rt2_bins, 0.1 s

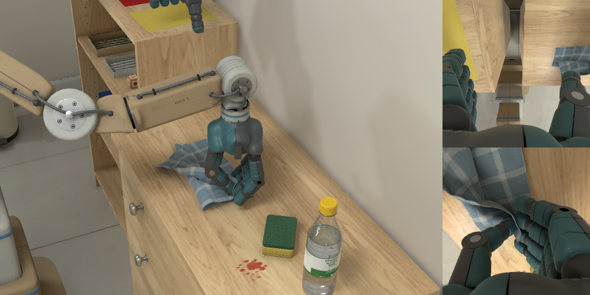R 599 -492 49, 0 0 -100, 93 -36 0, 0, tips 0 -11 181, 43 7 184, 14 7 184, -14 7 184, -43 7 184. L 656 -69 288, 0 0 -100, 0 -100 0, 156, tips 0 97 180, 43 -93 183, 14 -93 183, -14 -93 183, -43 -93 183. Camera 91 -1513 940, 35 74 -57, 91 -42 0

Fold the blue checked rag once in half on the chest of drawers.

0 131 128 124 127 127 124 254 128 128 128 128 128 128 128 128 128 128 128 128 128 128 128 128 128 128 128 128 128 0 128 128 128 128 128 128 128 128 128 128 128 128 128 128 128
